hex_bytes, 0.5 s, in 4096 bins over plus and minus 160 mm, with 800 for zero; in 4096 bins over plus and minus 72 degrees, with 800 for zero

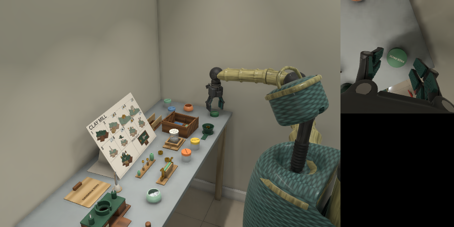R 272 897 1796, 0 100 1, 94 0 33, 74. Camera 956, -1 46 89, 100 2 0

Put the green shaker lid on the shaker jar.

8007F9987800800800562
